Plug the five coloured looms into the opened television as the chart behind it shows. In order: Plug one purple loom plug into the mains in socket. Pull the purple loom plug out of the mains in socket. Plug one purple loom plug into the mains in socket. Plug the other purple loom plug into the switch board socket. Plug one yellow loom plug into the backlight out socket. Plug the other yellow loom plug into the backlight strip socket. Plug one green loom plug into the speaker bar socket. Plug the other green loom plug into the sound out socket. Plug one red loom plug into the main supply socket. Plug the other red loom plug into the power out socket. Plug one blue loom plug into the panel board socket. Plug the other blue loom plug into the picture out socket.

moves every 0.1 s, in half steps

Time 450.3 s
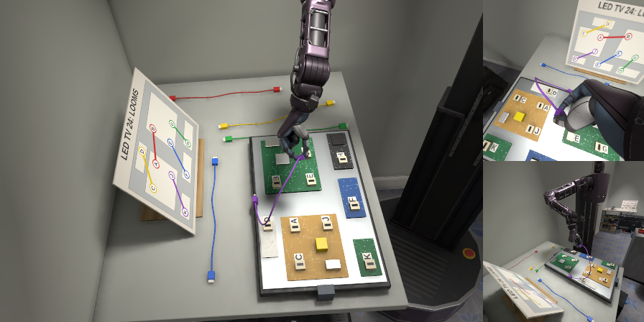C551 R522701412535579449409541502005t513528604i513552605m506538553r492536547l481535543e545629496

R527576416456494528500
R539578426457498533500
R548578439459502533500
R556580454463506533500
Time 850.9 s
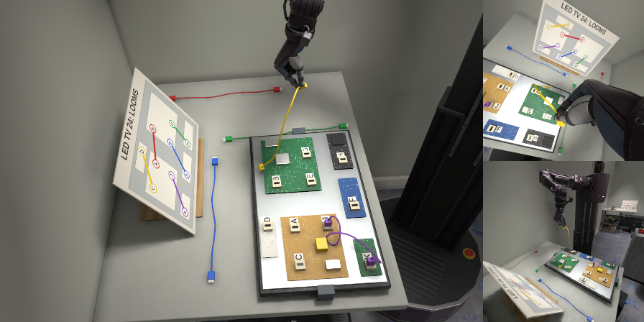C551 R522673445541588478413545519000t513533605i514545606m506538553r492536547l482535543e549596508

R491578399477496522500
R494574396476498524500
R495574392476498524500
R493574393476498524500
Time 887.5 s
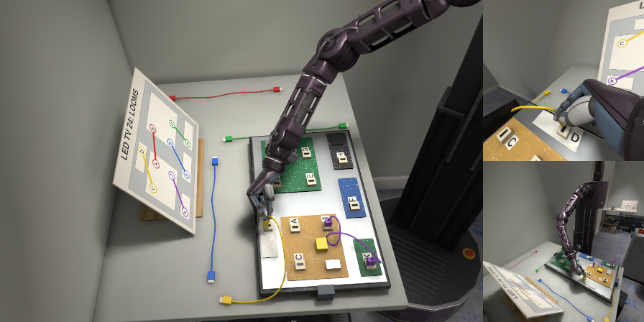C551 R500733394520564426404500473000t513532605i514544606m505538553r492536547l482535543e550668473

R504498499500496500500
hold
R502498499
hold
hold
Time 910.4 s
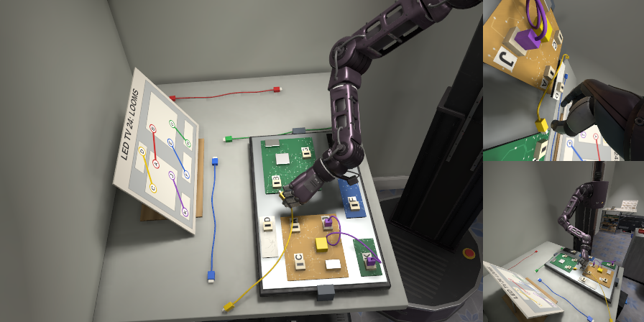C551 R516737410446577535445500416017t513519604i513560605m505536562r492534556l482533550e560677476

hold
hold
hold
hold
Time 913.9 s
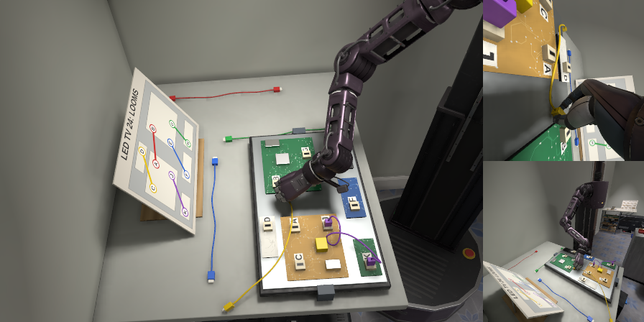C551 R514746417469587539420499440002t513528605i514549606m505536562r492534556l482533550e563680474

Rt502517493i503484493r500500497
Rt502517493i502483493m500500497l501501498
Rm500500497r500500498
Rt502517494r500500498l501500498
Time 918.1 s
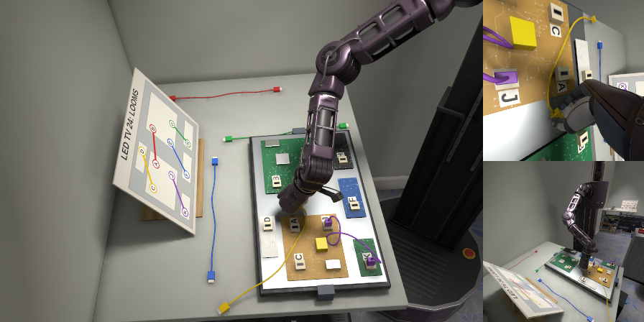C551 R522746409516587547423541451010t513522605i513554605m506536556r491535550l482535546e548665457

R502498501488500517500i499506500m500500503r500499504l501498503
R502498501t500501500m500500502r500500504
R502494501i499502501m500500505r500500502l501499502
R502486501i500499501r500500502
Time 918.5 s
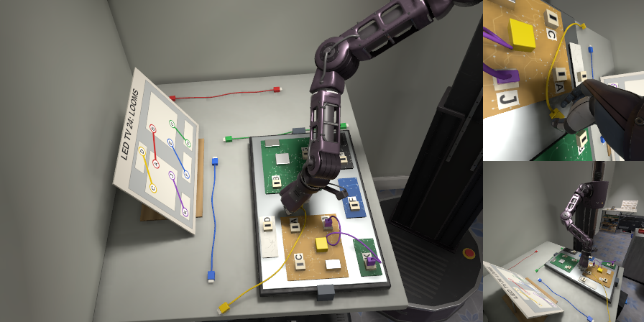C551 R521745409509590542420532449013t513523605i512560605m506536560r491534555l482533549e548666461

R502474499i500496501m500500502r500500501l500500501
R502464499i501496500m500500501l500500501
R500460500
R500460500
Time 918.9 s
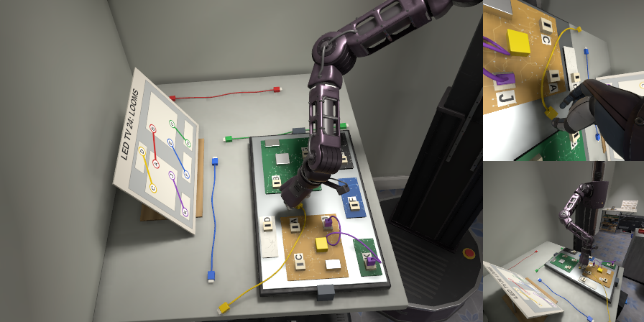C551 R521738409509590542420532449011t513523605i513556606m506536562r491534556l482533550e545662464

R502468501
R504480501
R502490499
hold
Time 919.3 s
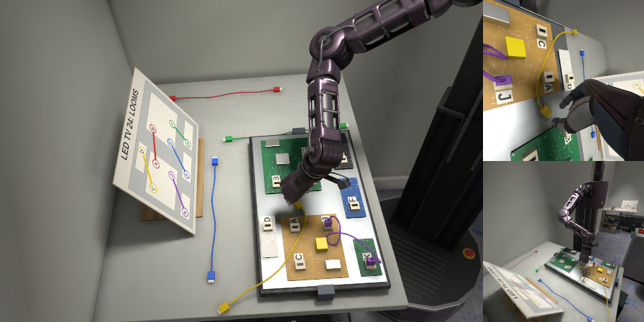C551 R521735409509590542420532449011t513523605i513556606m506536562r491534556l482533550e544661464

hold
hold
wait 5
R504500499501498504500t500498500i500502500
R507502498501498511500
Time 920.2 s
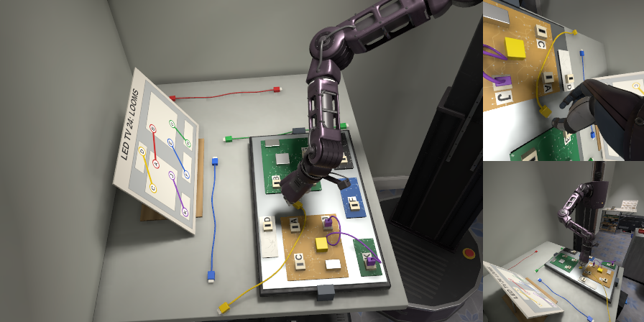C551 R521735408508590543420532449011t513523605i513556606m506536562r491534556l482533550e545661464

R511506497500496521500t500498500
R516508494500494529500
R519512491502492536500
R519512491502492536500
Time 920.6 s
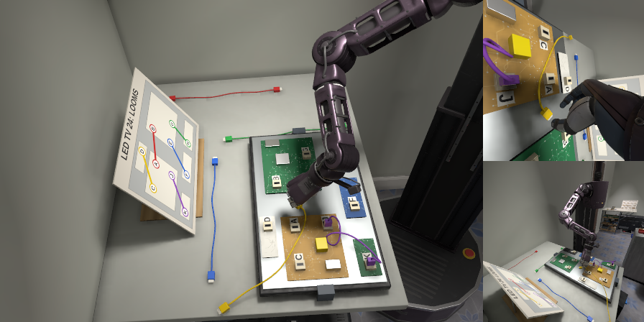C551 R523736407490590543417516446014t513521605i513558606m506536562r491534556l482533550e547664463

R516510494501494530500
R517508493499494523500e498498479
R513506491501496519500e475462453
R512506493502498515500e465440429
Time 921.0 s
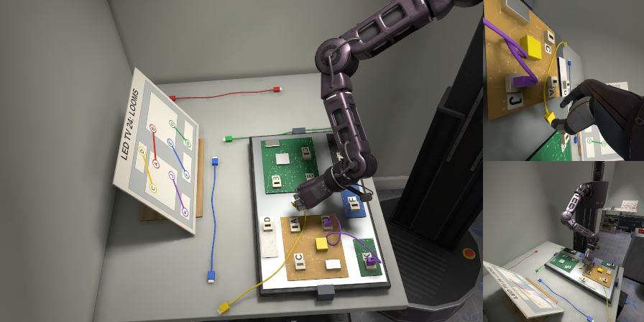C551 R526738406472586542418501442014t513521605i513558606m506536562r491534556l482533550e546664458

R511508499502498515500e474436415
R510512501502496520500e489440397
R508512502504496522500e509450380
R501512504502498521500e522472400
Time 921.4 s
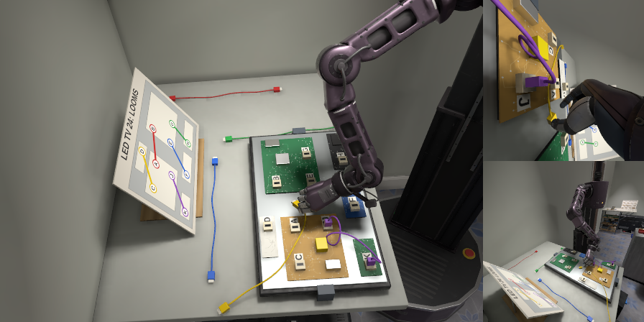C551 R527741405460581542420491440014t513521605i513558606m506536562r491534556l482533550e544652437

R494516507501498517500e524500442
R495524509501498511500
R495526511
R497522510e507524512
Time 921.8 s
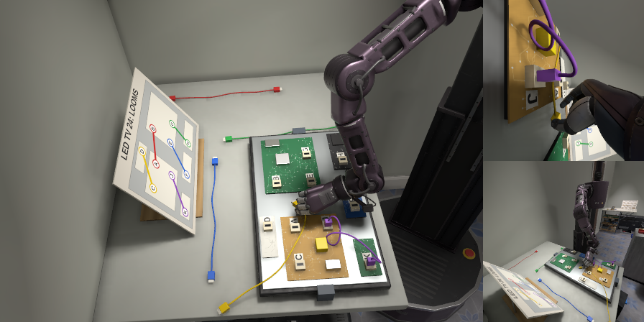C551 R525745407452577541422484439014t513521605i513558606m506536562r491534556l482533550e548654430

R498512506e501516517
R499506504e498510512
hold
hold
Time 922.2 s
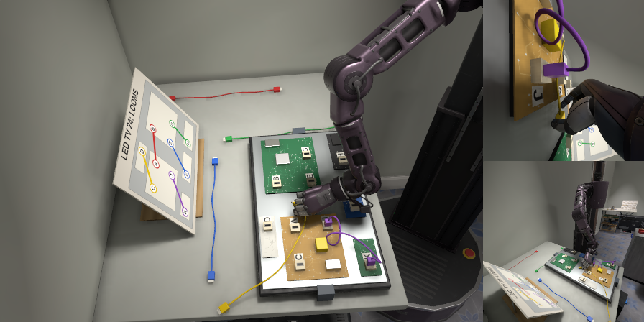C551 R524747407452577541422484439014t512521605i513558606m506536562r491534556l482533550e548656432

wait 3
R503498503t500506500i500494500
hold
R501496502t500506500i500494500
Rt500506500i500494500
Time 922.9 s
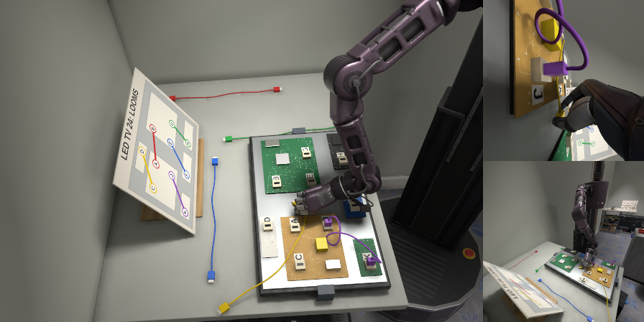C551 R524746408452578541422484439007t513525605i513554606m506536562r491534556l482533550e548656432

Rt500504498i500495498
Rt501509497i502490497m500500498r500500498l500501498
Rt501511496i502488496m500500497l501500498
Ri502490497r500500497
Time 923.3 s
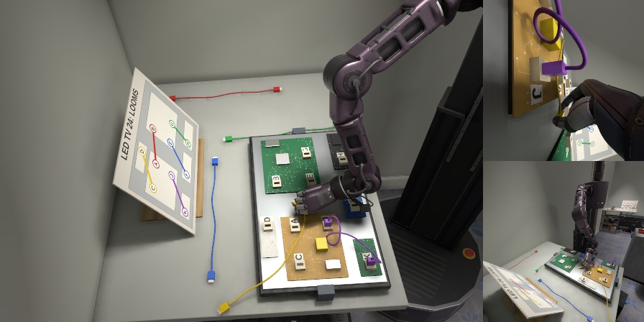C551 R524746408452578541422484439006t513526604i513552606m506536561r491534554l482533549e548656433

Rt501511497i501489497m500500497l501500498
Ri501489496m500500497r500500498
Rt501508498i501492497r500500498l500500498
Rt500504499i500496499m500500497r500500498l500500498
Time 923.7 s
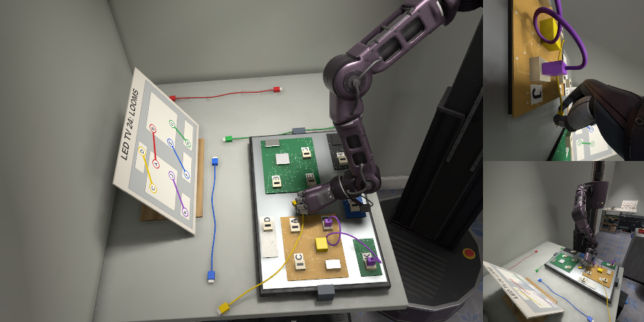C551 R524746408452578541422484439002t513529604i513550605m506536557r492534552l483533547e548656433

hold
Rm500501499r500501499l500501499
Ri501496499l500501500
hold
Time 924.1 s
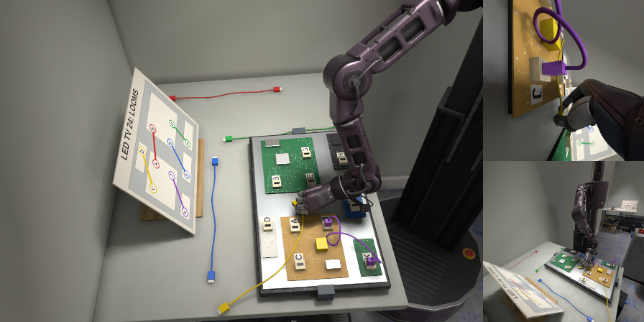C551 R524746408452578541422484439002t513529604i513550605m506537556r492534550l482534545e548656433

hold
Rt500506499i501493498
Rt501507498m500500499r500501499l500500499
Ri501492497r500501498
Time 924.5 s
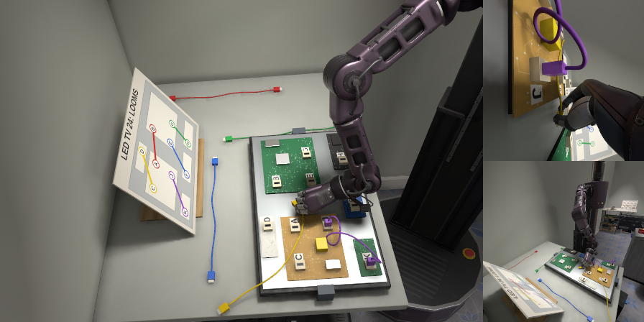C551 R524746408452578541422484439002t513529604i514550605m506537556r492535550l482534545e548656433

Rt500507498m500500498l500501499
Rt500507498l500501499
Rr500500499
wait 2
R502494499
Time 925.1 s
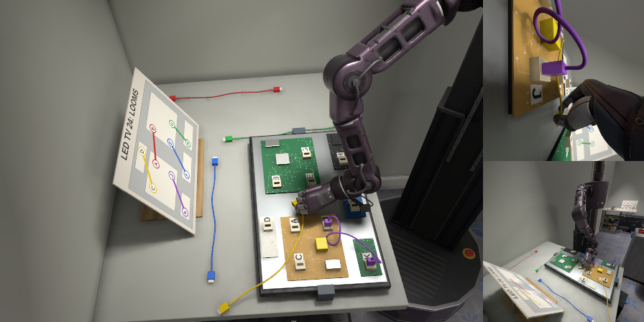C551 R524746408452577541422484439002t513529604i513550605m506537554r492535548l482535544e548656433

R502488499
R502478501e491478495
R502470501e490464484
R502472499e493468481
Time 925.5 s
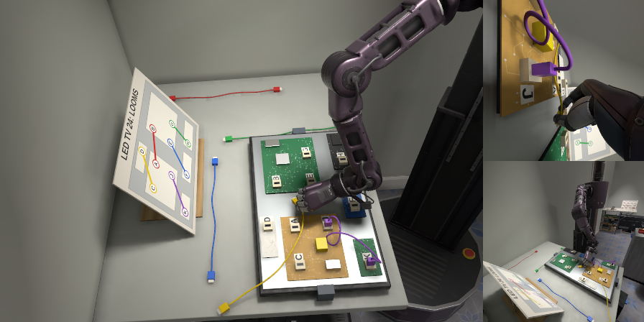C551 R524742408452578541422484439002t513529604i513550605m506537554r492535548l482535544e546652431

R502480501e496476486
R502490501
hold
hold
hold
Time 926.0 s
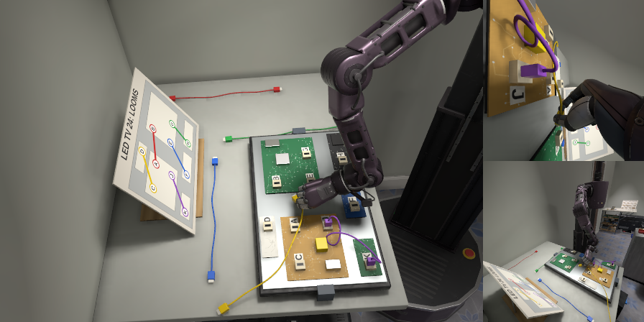C551 R524740408452577541422484439002t513529604i513550605m506537554r492535548l482535544e546649429

hold
hold
hold
R504500499
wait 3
R502496501499502498500
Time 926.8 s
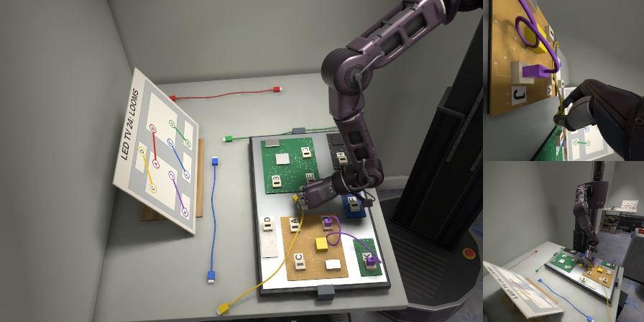C551 R525740408452578541422484439002t513529604i513550605m506537554r492535548l482535544e546649429

R502490501497502495500e488494517
R501482502493506489500e479486533
R501476504488508486500e475478542
R501466504484512478500e469468553
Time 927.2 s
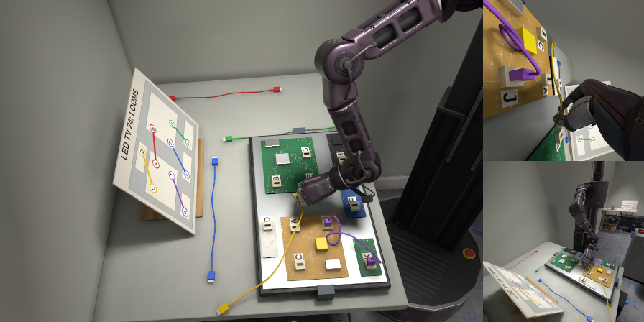C551 R525737408461584538418488444002t513529604i513550605m506537554r492535548l482535544e543646435

R501458504480514475500e465462567
R498450506477514472500
R500446508473516471500
R500442508471518472500
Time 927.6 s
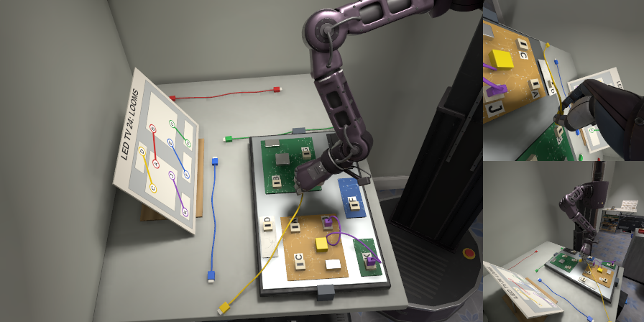C551 R525727409483595526411496455002t513529604i513550605m506537554r492535548l482535544e536637449

R502442509470516476500e487470592
R499436510467514478500
R498434514464512481500t500508498i501491497r500501499
R498428514461510484500t500507498i501492498l500500499
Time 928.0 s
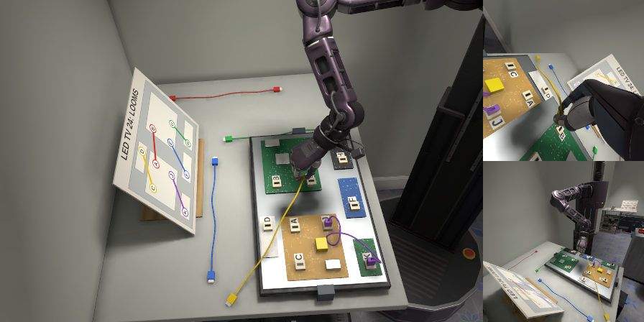C551 R525714410499600503407500464002t513529604i513550605m506537554r492536548l482535544e534631468

R497424516460508486500t500509497i501490497m500500499
R497420518460504486500t500508498i501491497
R496416520460502486500t500510497i502489496
R496416522460498486500t501509497i502490496
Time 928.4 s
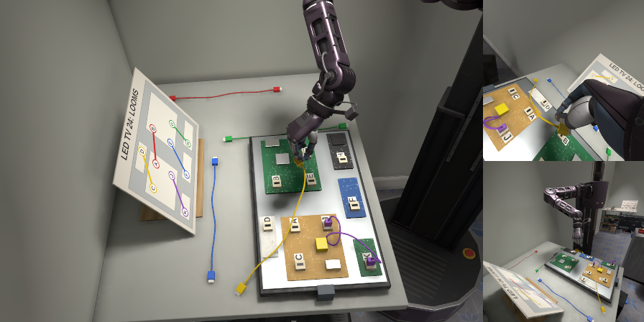C551 R524697413509596475406500467000t513535603i514544603m506537553r492536547l481535543e538625490

R495418524459498483500t501508497i501492497
R495424524462498482500t500499502i500501502m499499510r500498508l501498507
R497450516474498488500
Rt500501501i500499501r500498507
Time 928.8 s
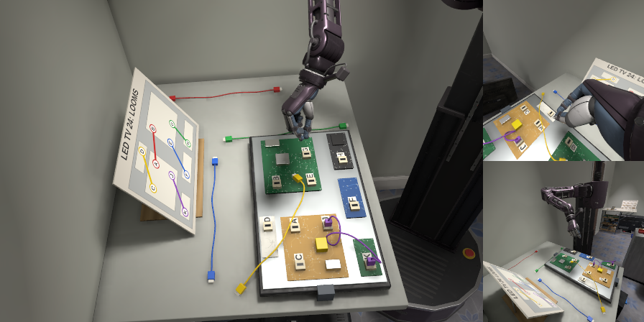C551 R523684417519587455406502465000t513534605i514545605m505536561r492534554l482533549e548623507

Rt500501500
R501500496t501509497i501491497m500500499r500500499
Rt501514494i502486494m500500497l500500498
R502502501501500502500t501509496i502491496m500500498
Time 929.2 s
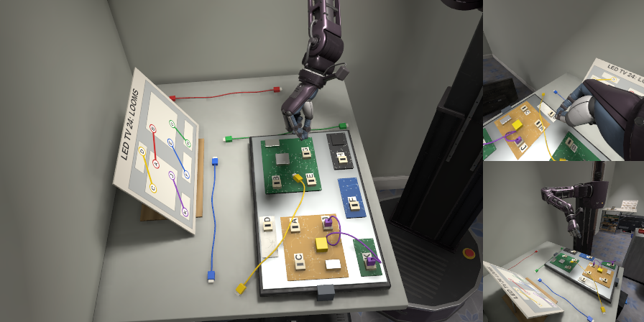C551 R523684417519587455406502465000t512536604i514543605m505536561r492534554l482533549e548623508

R504510501505498504500t500496499i500504499l500500499
R505522504512496508500t500484501i499516501m500500502r500500501l500500502
R505532506519496512500t500482501i498518501r500500502l500500501
R505546510526494518500l500500502
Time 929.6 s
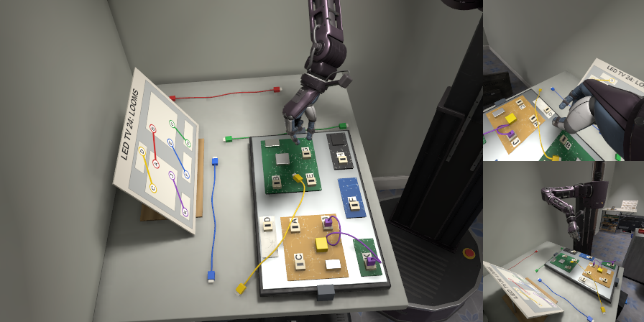C551 R523689418514592464407499463013t512521605i513558606m505536562r492534555l482533549e547623506

R507558512531492522500t500493500i499507500
R508566515534490525500
R508568515536490526500
R507568517538492526500
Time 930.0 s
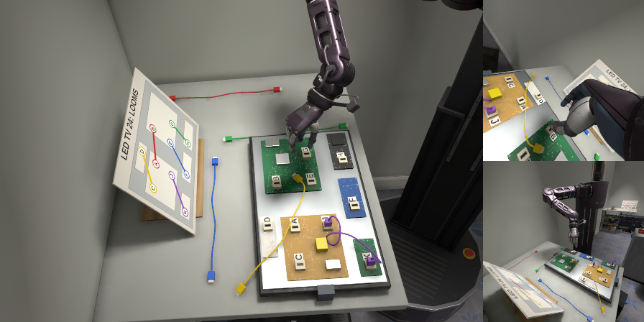C551 R524703423498599488411493455019t512517604i513562606m505536562r492534556l482533550e542625497

R507568517538492526500
R510570516538490526500
R510572516538490526500
R508570515536492526500
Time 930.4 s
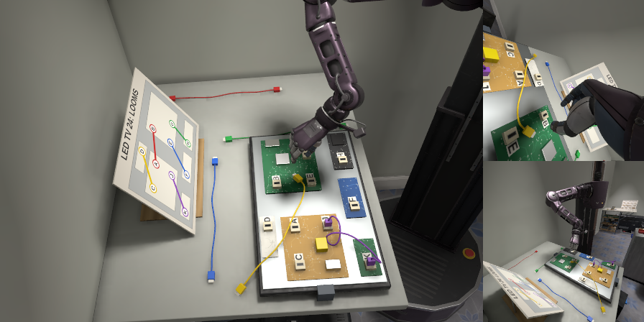C551 R525718427480597514416490447019t512517604i512562606m505536562r492534556l482533550e537631484

R508572515533492522500
R507566511524494518500
R506556508517496512500
R505540506510498507500
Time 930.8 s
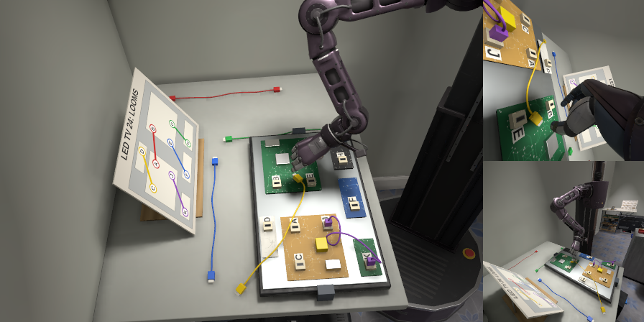C551 R525731430468591528419489442019t512517604i512562606m505536562r492534556l482533550e536641472

R503526503505498504500
R502514501
hold
R502500499
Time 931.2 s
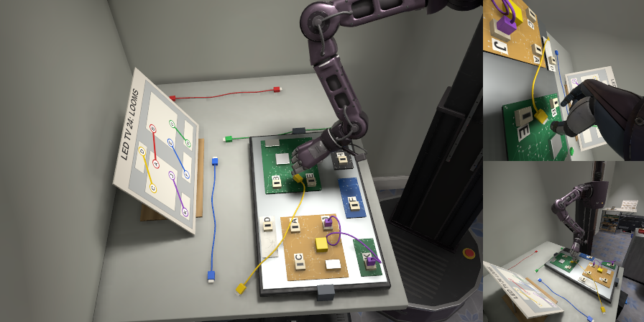C551 R525733430467590529420489442019t512517604i512562606m505536562r492534556l482533550e537644469

hold
hold
R502506499501500502500
R503514497503500505500
R505526497504502507500
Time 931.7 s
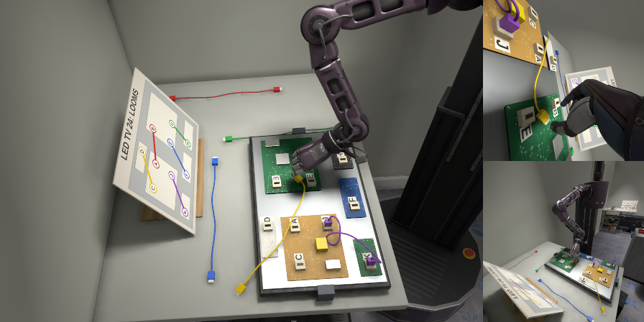C551 R525735430465589530420488442019t512517604i512562606m505536562r492534556l482533550e537645468

R505536497505502510500
R503538497505502510500
R503534497504502507500e511528470
R502522499
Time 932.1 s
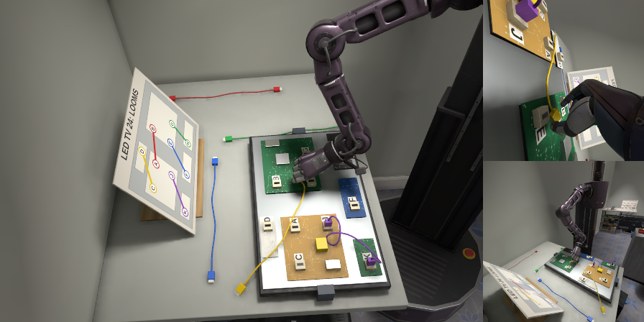C551 R526743430461586533420485443019t512517604i512562606m505536562r492534556l482533550e540652462

R502512499
hold
hold
hold
Rt500506500i500494500
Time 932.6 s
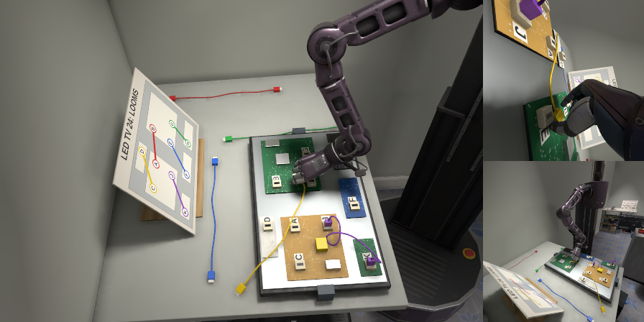C551 R526744430461586533419485443019t512517605i512562606m505536562r492534556l482533550e540653461

hold
Ri500494500
Rt500505500i500494500
Rt500504500i500494500
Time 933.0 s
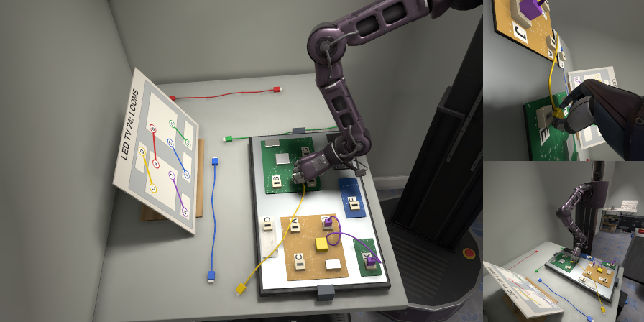C551 R526744430461586533419485443009t512524605i513554606m505536562r492534556l482533550e540653461

Rt500504500i500494500
Rt500501500
Rt501507498i502491497m500500499r500500499l500500499
Rt502514495i503485494m500500497r500500497l501500498
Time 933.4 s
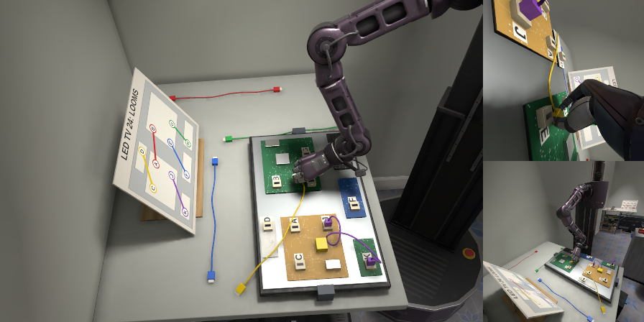C551 R526744429461586533419485443007t512525605i513551606m505536562r492534555l482533550e540653461

Rt502519493i503482492
Rm500500497l501500498
Ri503483493m500500497r500500498l501500498
Rr500500498
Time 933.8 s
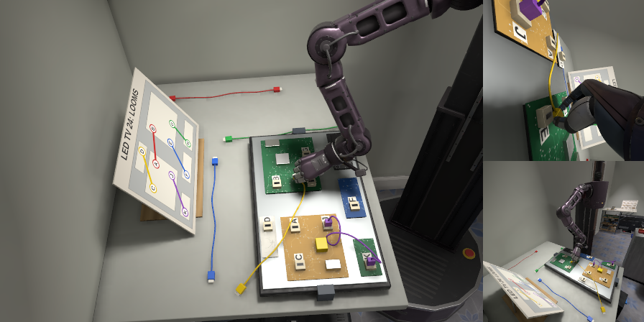C551 R526744430461586533419485443005t512526604i513550605m505537558r492534552l483533547e540653461

Rm500500497r500500498l500500498
hold
Rt504517494m500500497r500500498l500500498
R502498501
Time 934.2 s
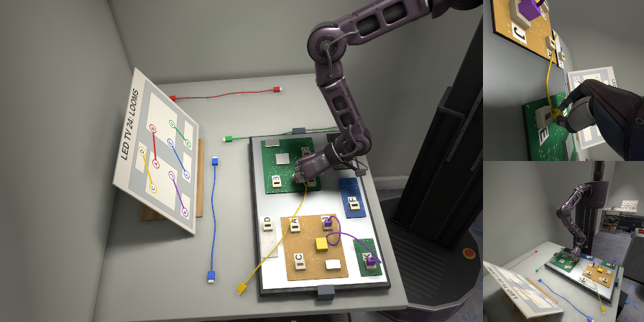C551 R526743429460586533419485443001t510529603i514548604m505537555r492534550l483533545e540653461

R505492497e495490494
R507482496498498499500t504515495m500501498r500501498l500501498e487466452
R501472498500498500500e484446428
R496470501t501502500i500497499m500501499l500501499e486448442
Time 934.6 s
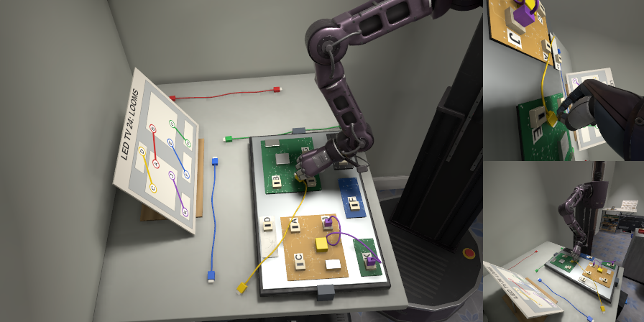C551 R526739429460586532420485442000t512536601i515541602m505538553r492534548l482534543e538647453

R496474501t502501500i500498500m500500501r499501500l500501500
R499482502t501494503i498507503m500499506r499500505l500499504
R499490502t501499503i499503503m500499509r500499507l500499507
R502496501t501500502
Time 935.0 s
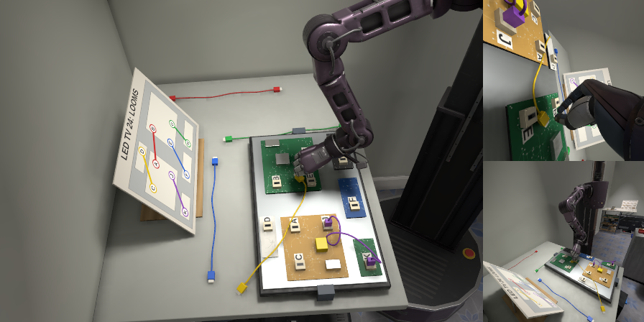C551 R525736430460586533420485442000t512532604i514546605m505536560r492534553l482533548e537643451

Rt501504501i500497501
Rt501497500i500502500m500500502
Rt500487500i499513500
Ri499513499
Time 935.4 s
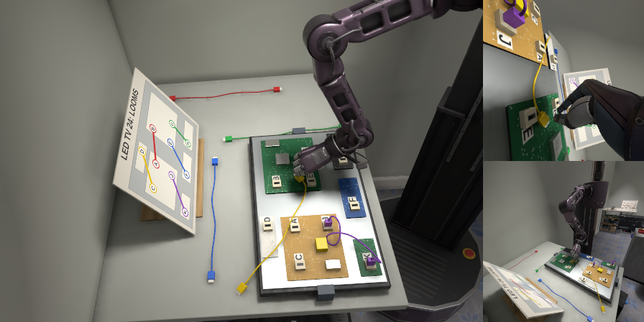C551 R525736429460586533420485442004t513527605i513550607m505536563r492534555l482533550e537642451

Ri499511499
hold
hold
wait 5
R500500500
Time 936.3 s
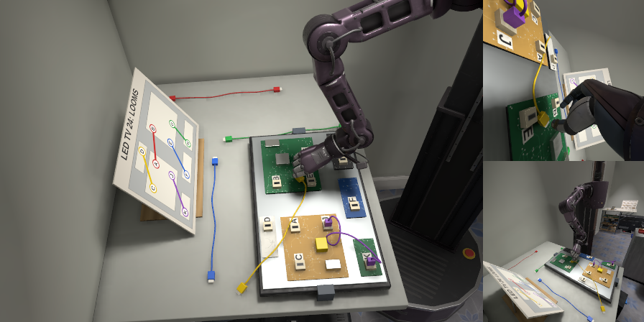C551 R525736430460586533420485442014t512520605i513558605m505536563r492534555l482533550e537643451

R500500500504500499500
R500504500511500499500
R502504499510502501500
hold
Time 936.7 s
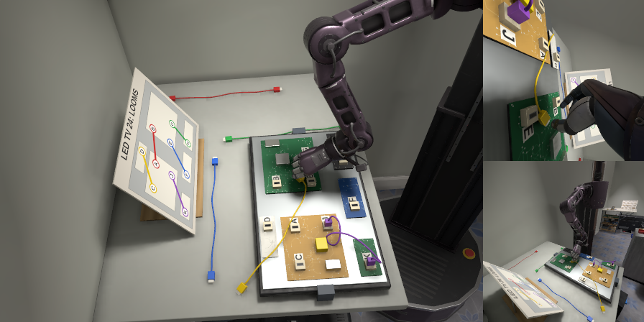C551 R525737430461584538420489442014t512520605i513558605m505536563r492534555l482533550e537643449

R502500501
hold
hold
hold
R504502499
